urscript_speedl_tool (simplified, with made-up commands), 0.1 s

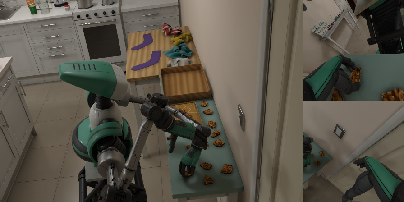R 29 808 919, 3 100 0, 98 -3 17, 96, tips 15 -12 123, 21 106 124, 4 106 125, -13 107 122, -28 104 102. L 34 1212 1190, -1 100 -2, 72 2 69, 39, tips 15 -19 124, 24 -74 125, 6 -72 125, -10 -41 63, -22 -40 57. Base. Camera 1229, -7 54 84, 99 12 0

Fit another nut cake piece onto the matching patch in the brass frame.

right: speedl(in_tool([0.000, 0.000, 0.000, 0.00, 0.00, 0.00]), a=5)
right: rq_move(0)
right: set_thumb([0.000, 0.000, 0.000])
right: set_index([0.000, 0.000, 0.000])
right: set_middle([0.000, 0.000, 0.000])
right: set_ring([0.000, 0.000, 0.000])
right: set_little([0.000, 0.000, 0.000])
left: speedl(in_tool([0.005, 0.006, -0.107, 0.00, 0.00, 0.00]), a=5)
left: rq_move(189)
left: set_thumb([0.000, 0.000, 0.000])
left: set_index([0.000, 0.000, 0.000])
left: set_middle([0.000, 0.000, 0.000])
left: set_ring([0.000, 0.000, 0.000])
left: set_little([0.000, 0.000, 0.000])
set_base([0.000, 0.000, 0.00])
